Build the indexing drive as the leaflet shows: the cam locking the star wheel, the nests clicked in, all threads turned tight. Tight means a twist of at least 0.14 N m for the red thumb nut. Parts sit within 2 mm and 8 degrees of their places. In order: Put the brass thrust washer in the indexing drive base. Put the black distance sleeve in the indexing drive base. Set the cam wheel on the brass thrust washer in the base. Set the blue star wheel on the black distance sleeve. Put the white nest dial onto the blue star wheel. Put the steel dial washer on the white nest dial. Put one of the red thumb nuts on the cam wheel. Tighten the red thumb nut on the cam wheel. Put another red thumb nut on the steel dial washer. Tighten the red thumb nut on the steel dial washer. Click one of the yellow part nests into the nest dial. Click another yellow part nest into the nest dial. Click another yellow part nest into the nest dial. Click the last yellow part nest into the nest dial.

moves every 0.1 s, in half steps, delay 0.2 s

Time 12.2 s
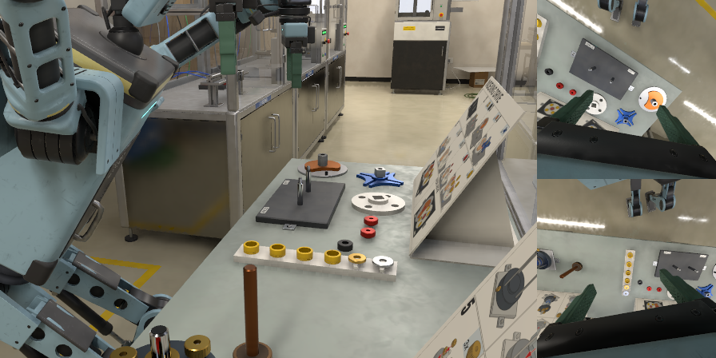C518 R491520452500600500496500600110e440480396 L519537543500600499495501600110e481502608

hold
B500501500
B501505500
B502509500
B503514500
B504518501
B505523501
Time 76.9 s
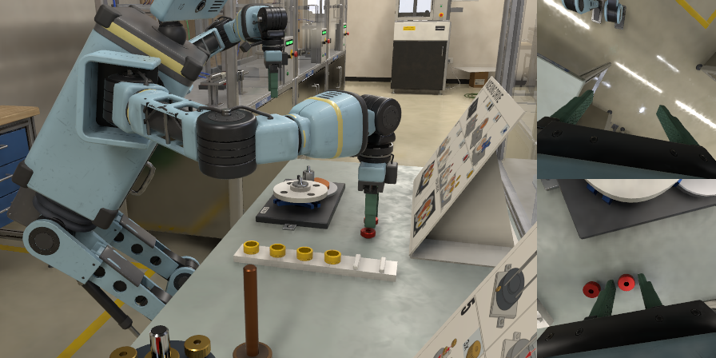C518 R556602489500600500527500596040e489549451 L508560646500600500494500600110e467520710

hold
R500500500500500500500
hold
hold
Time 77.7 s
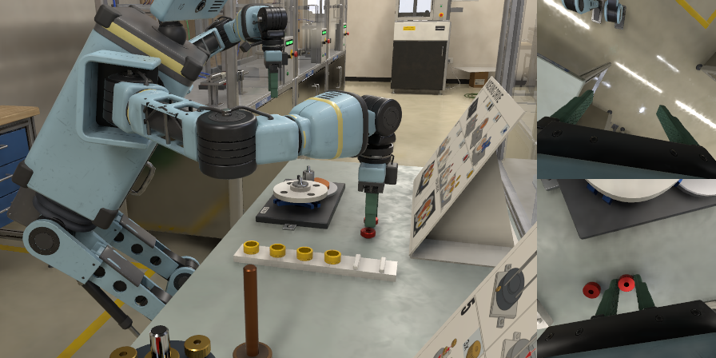C518 R556601489500600500527500596027e489548451 L509560646500600500494500600110e467520710

R494418508500496500500e505466503
R482416524500484500500e505462503
R469428543500472500500
R457454559498460501500
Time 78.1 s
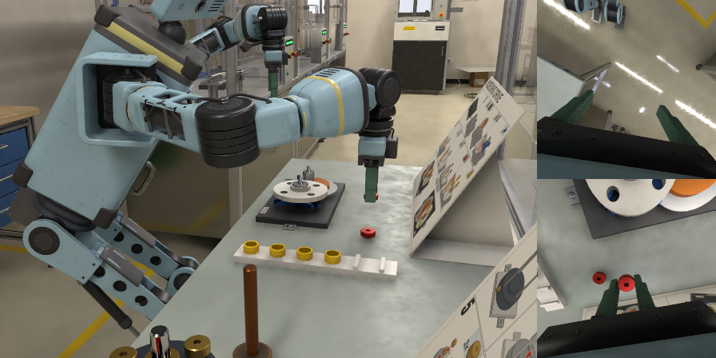C518 R554585492500600500523500597027e489542452 L508560646500600500494500600110e467520710

R449476572498452501500
R445492579501448502500
R445498579501448502500
R445500579501446502500
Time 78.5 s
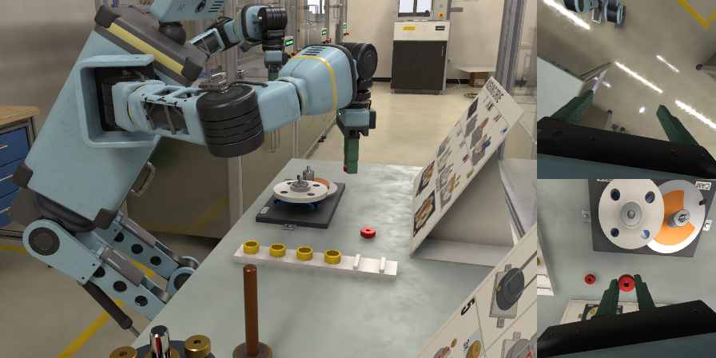C518 R544578507500600500489500599027e491540453 L508560646500600500494500600110e467520710

R445500579501446502500
R448502576500452500500
R452504569500456500500e522494525
R470512545502470501500e513496515
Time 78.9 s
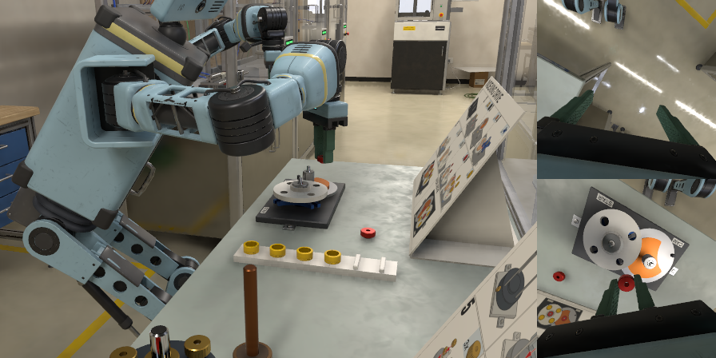C518 R534578522500600499455500589027e494540457 L508560646500600500494500600110e467520710

R484520524502484501500e506508507
R494516508
hold
hold
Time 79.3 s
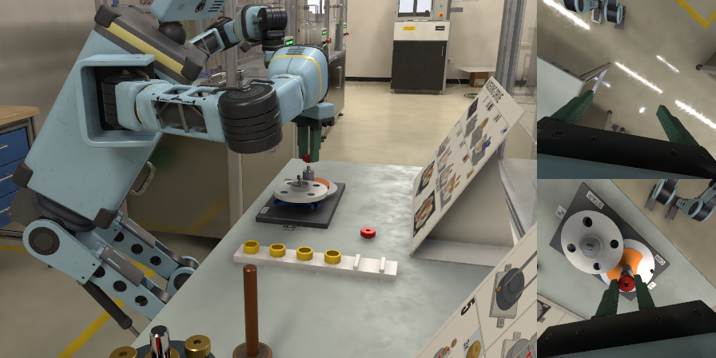C518 R528581530499600500439499579027e498541461 L508560646500600500494500600110e467520710

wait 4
R500508500498500501500
R500516500
R500520500
R500516500
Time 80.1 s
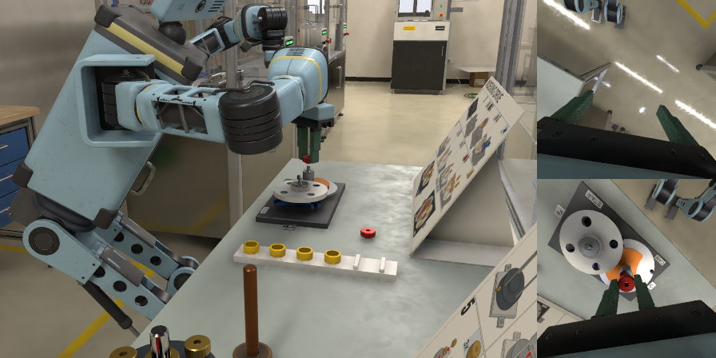C518 R528582530499600500439500579027e498542461 L508560646500600500494500600110e467520710

R500508500
hold
R500502500
hold
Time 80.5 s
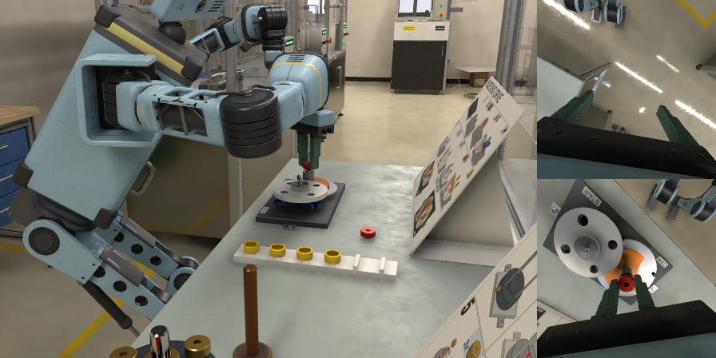C518 R528584530499600500439500579027e498543461 L508560646500600500494500600110e467520710

R500502500500506500500
R500502500500534500500
R500502500498566501500
R500502500498592501500
R500502500500606500500e500496500
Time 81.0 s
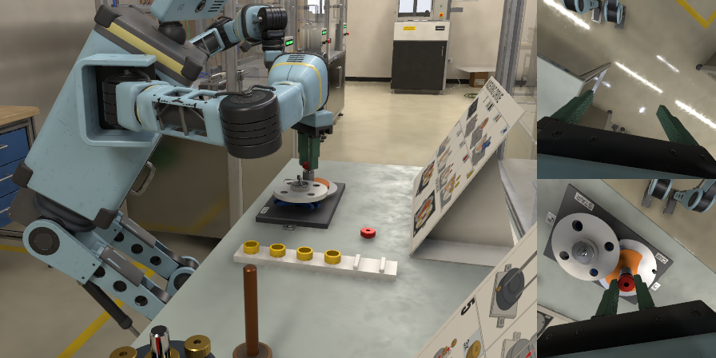C518 R528584530499600500454500589027e498543461 L508560646500600500494500600110e467520710

R500502500500614500500
R500502500498614501500
R500502500498616501500e500494500
R500502500498616501500
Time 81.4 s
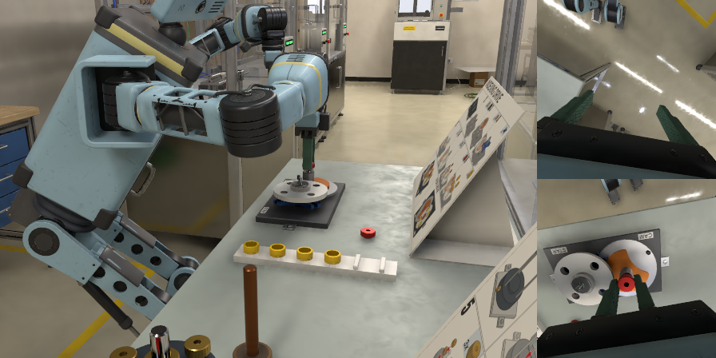C518 R528585530499600500541501591027e498542461 L508560646500600500494500600110e467520710

R500502500498614501500
R500502500498616501500
R500502500499616502500e500492500
R500502500499614502500
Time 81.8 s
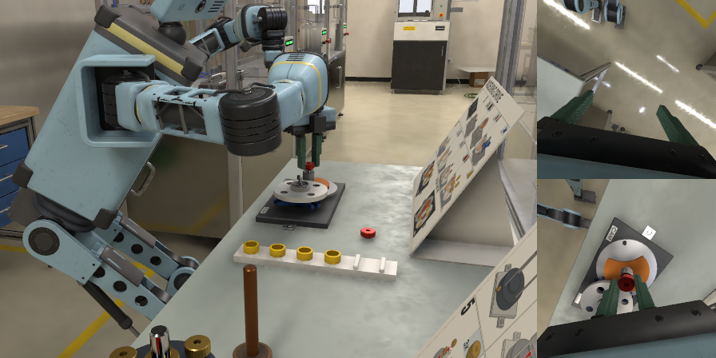C518 R528585530499600500596501527027e498542461 L508560646500600500494500600110e467520710

R500502500498614501500
R500502500498614501500
R500502500500616500500
R500502500500614500500e497492497
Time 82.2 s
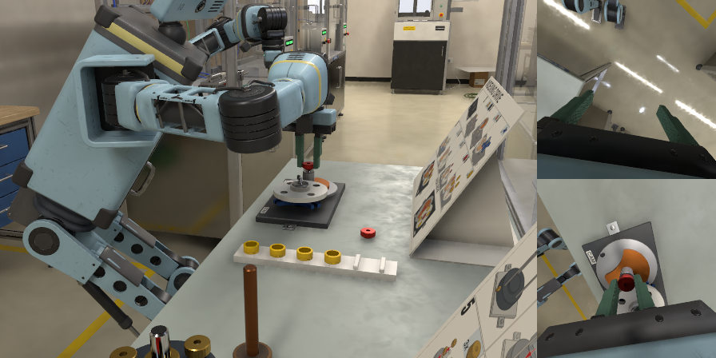C518 R528585530499600499583500444027e498541460 L508560646500600500494500600110e467520710

R500502500498616501500
R500500500498614501500
R500500500500614500500
R500500500498614501500e499494496
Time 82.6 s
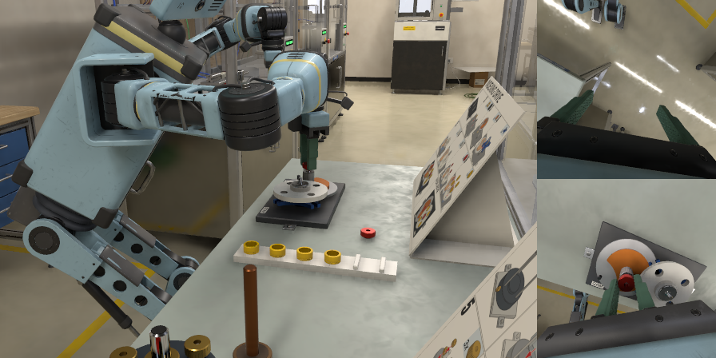C518 R528585530499600500512500401027e498540460 L508560646500600500494500600110e467519710

R500500500498614501500
R500500500498614501500
R500500500498616501500
R500500500498614501500e500492500
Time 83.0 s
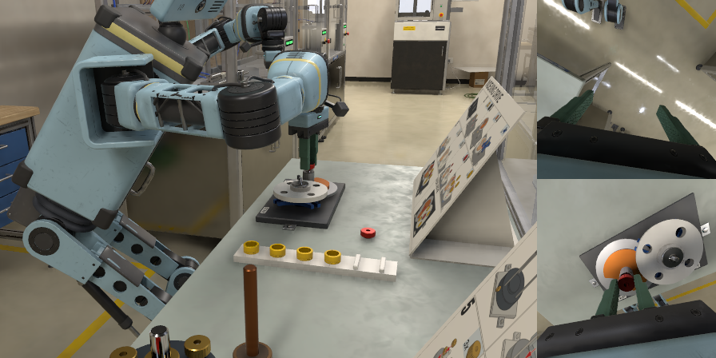C518 R528585530499600500433499426027e498539460 L508560646500600500494500600110e467520710

R499500498499602502500
R499500498499576502510
R500500500499514502508
R500500500501454502500
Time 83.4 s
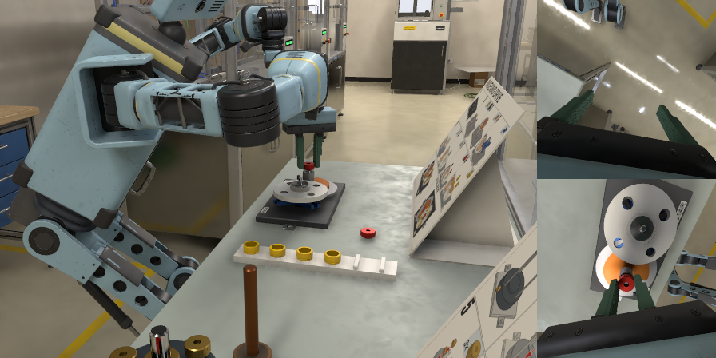C518 R528585530499600500400499490032e497538460 L508560647500600500494500600110e467520710

R498500501500414500500e499502498
R498500501500396500500
R500500500500390500500
R502500499502390499500e501502502
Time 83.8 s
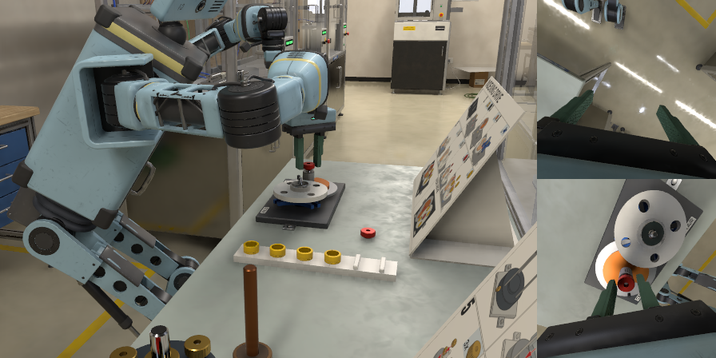C518 R527585530499600499420499441035e498539460 L508560646500600500494500600110e467520710

R500500500502390499500
R500500500500390500500
R500502500500390500500e499500498
R500500500502390499500
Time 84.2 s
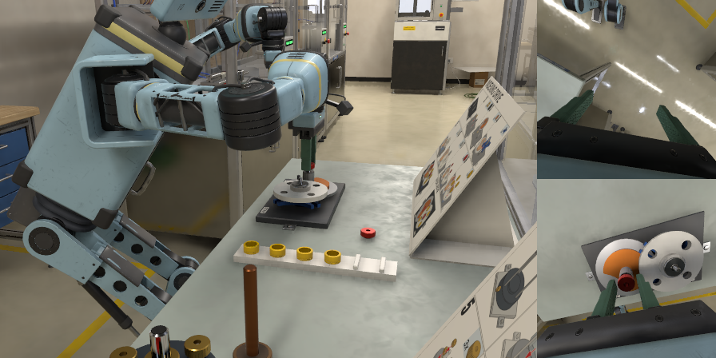C518 R528585530499600499489499401035e498540460 L508560646500600500494500600110e467520710

R500500500502390499500
R500500500500390500500
R500500500500388500500
R500500500502390499500e500502500
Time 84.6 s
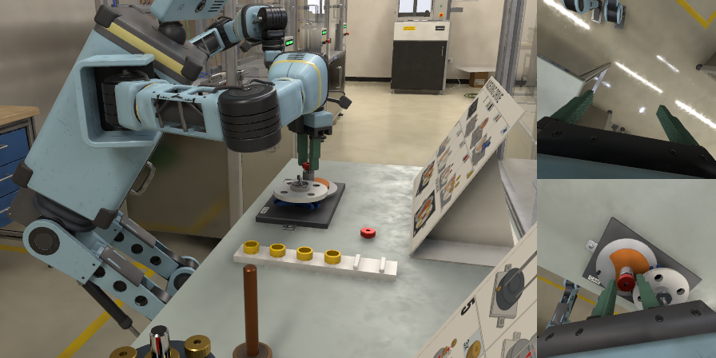C518 R528585530499600499566500425035e498541461 L508560646500600500494500600110e467520710

R500500500502390499500
R500500500500390500500e500498500
R500500500500390500500
R500500500500388500500
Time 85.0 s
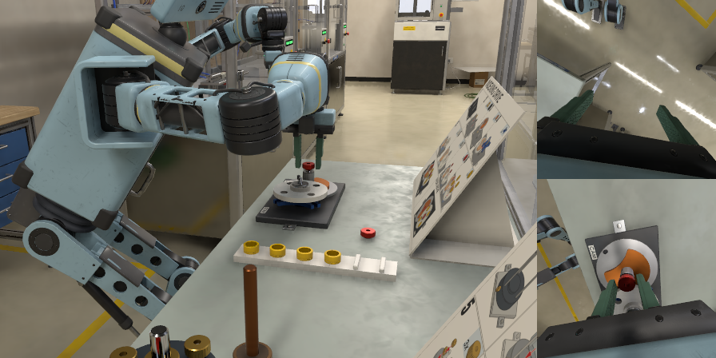C518 R528585530499600499600501498035e498541460 L508560646500600500494500600110e467520710

R500500500502388499500
R500500500502390501500e500502500
R499500498500390500500
R500500500500390500500
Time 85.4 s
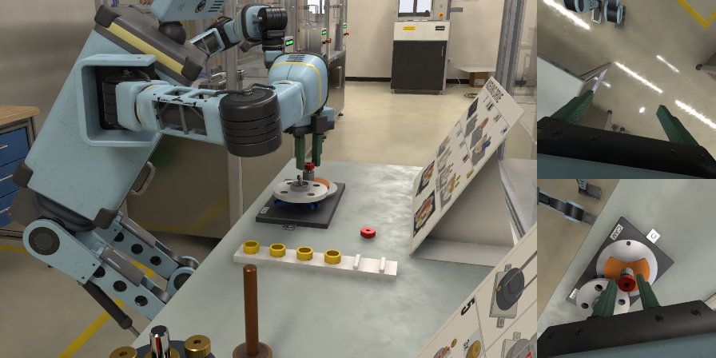C518 R528585530499600500568501573035e498542460 L508560646500600500494500600110e467520710

R500500500500390500500e500500500
R502500499502390499500
R500500500502390499500
R500500500500392500500
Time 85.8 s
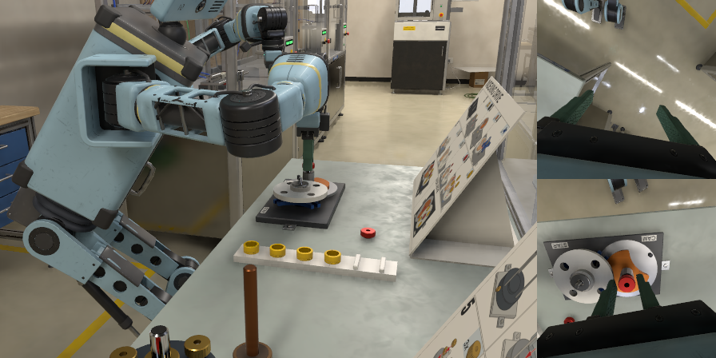C518 R528585530499600500492500600035e498542460 L508560646500600500494500600110e467520710

R500500500500404500500e500496500
R500500500500428500481
R500500500500490500500
R500502500498552501500
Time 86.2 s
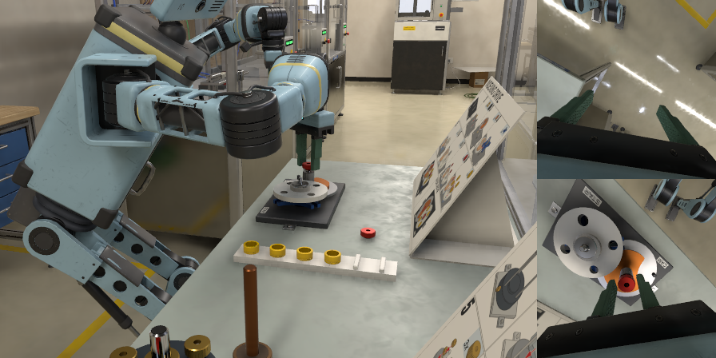C518 R528585530499600500430499571027e498543461 L508560646500600500494500600110e467520710

R500502500500592500500
R500502500500612500500
R500502500498618501500e499492498
R500502500498620501500
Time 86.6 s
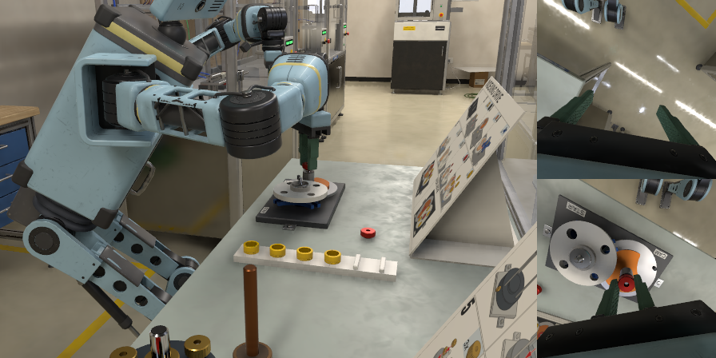C518 R528585530499600500481500598027e498543461 L508560646500600500494500600110e467520710

R500502500498618501500
R499502498498618501500
R499502498498618501500
R499502498499620502500e500494500
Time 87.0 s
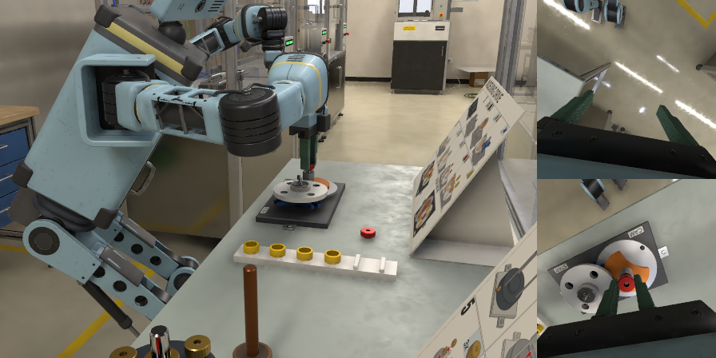C518 R528585531499600500564500577027e498542460 L508560646500600500494500600110e467520710

R499502498499620502500
R499502498499618502500
R499502498499618502500
R499502498499620502500e501492502
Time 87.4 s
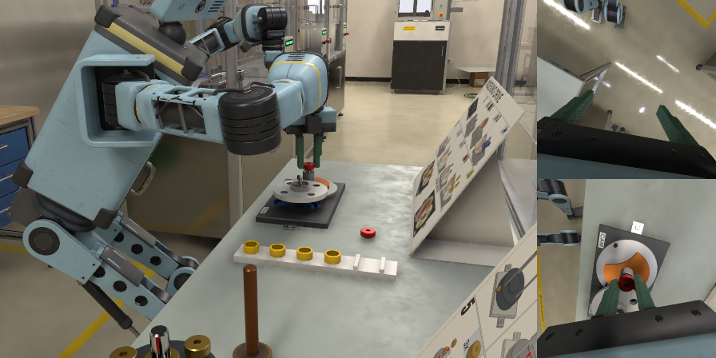C518 R528585531500600500600500509027e498541460 L508560647500600500494500600110e467520710

R499502498499618502500
R499502498499618502500
R498502499499620502500
R498502499499618502500e500494500
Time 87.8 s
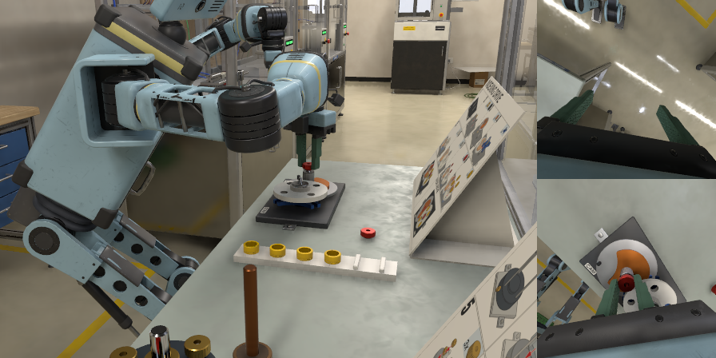C518 R528585530499600500561500421027e498540460 L508560647500600500494500600110e467520710

R498502499498616501500
R498502499498620501500
R498502499499620502500
R498502501499618502500e499494498
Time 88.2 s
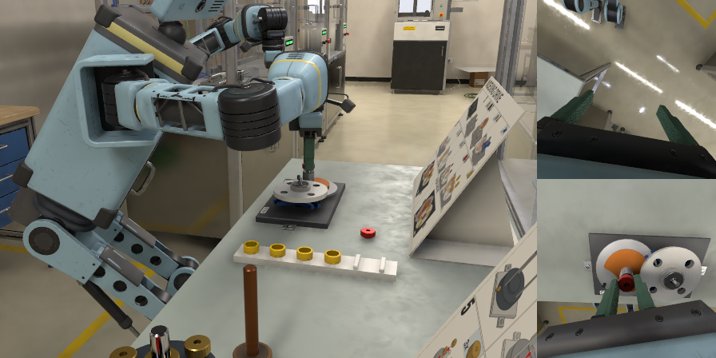C518 R528585530500600500476500403027e498540460 L509560646500600500494500600110e467520710

R498502501498618501500
R498502501498614501500
R498502501499604502500
R498502501499586502500e499494498
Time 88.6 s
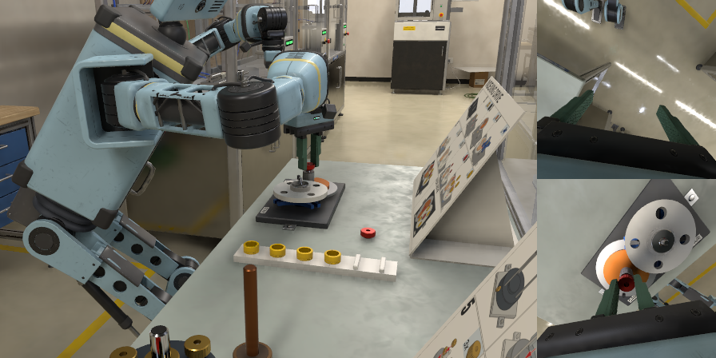C518 R528585530500600500410500456027e497539460 L508560646500600500494500600110e467520710

R498502501499550502500
hold
R498502501501502502500
hold
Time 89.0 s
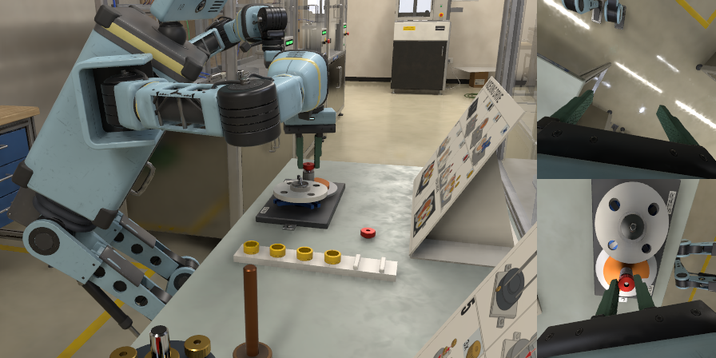C518 R528585530499600499400499496027e498538460 L508560646500600500494500600110e467520710

R498502501501494502510
R498502501501464502508
R500500500501430502500
R502498499502406499500
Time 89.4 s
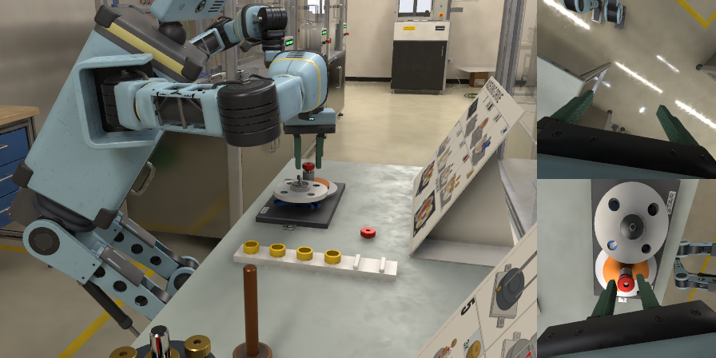C518 R527585530499600499400499491037e497538460 L508560646500600500494500600110e467520710

R500500500502390499500e501502502
R500500500500384500500
R500500500500382500500
R500500500502380499500e501502502
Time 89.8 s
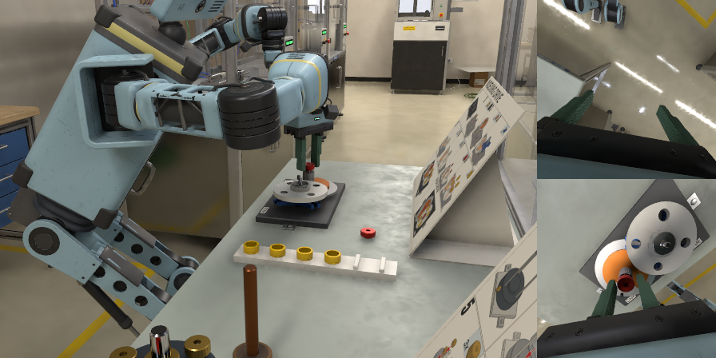C518 R528585530499600499440499420035e498539460 L508560646500600500494500600110e467520710

R500500500502380499500
R500500500502380499500
R500500500502382499500e501500502
R500500500502382499500
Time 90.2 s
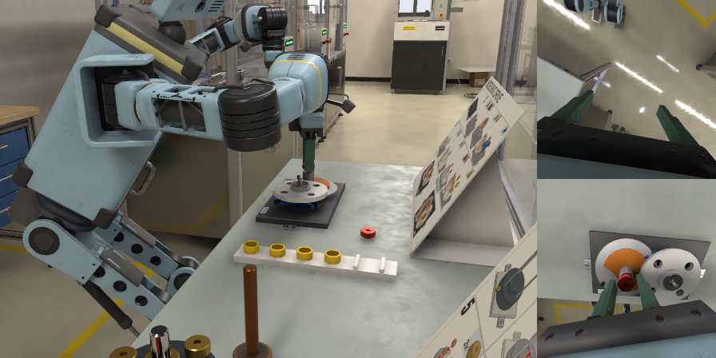C518 R527585530499600500526500403035e498541460 L508560646500600500494500600110e467520710

R500500500502382499500
R500500500500382500500
R502500499500380500500e500498500
R500500500502382499500
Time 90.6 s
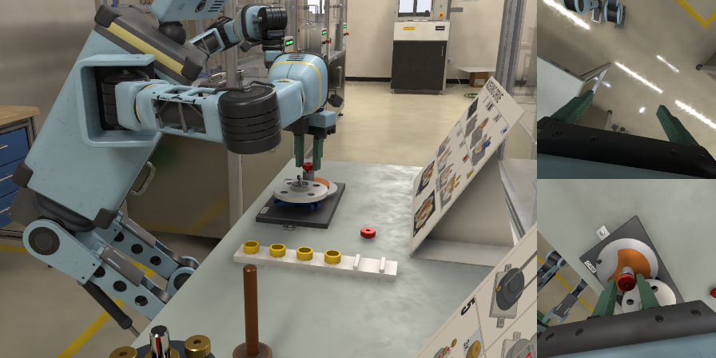C518 R527585530499600500591501459035e498541460 L508560646500600500494500600110e467520710

R500500500502382499500
R500502500500382500500
R500500500500380500500
R500500500502382499500e500500500
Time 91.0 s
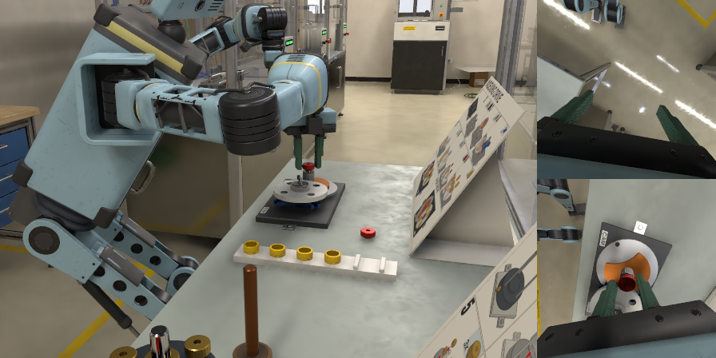C518 R528585530499600500594501535035e498541460 L508560646500600500494500600110e467519710

R500500500502380499500
R500498500500382500500
R500498500500382500500
R500500500500382500500e500498500
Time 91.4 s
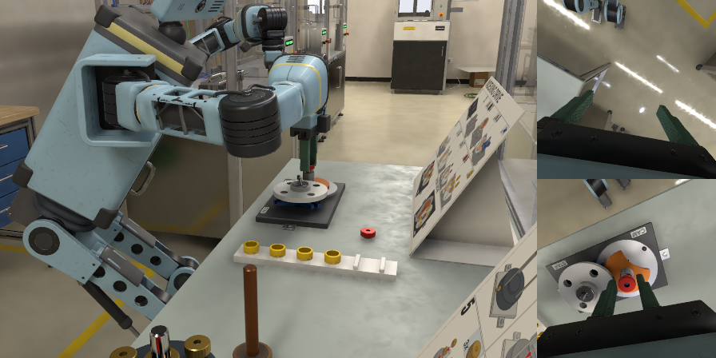C518 R528585530499600499520501598035e498543461 L508560646500600500494500600110e467520710

R500502500500384500500
R500500500500396500500
R500500500501422502481
R500500500500486500500
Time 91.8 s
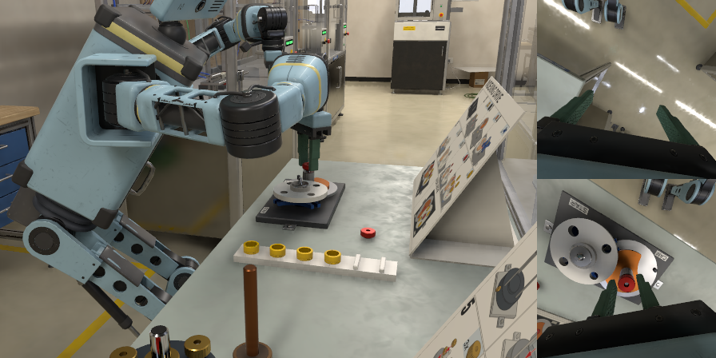C518 R528585530499600499440500580035e498543461 L508560646500600500494500600110e467520710

R500500500500550500500
R500500500500592500500e500494500
R500500500500612500500
R500500500498616501500
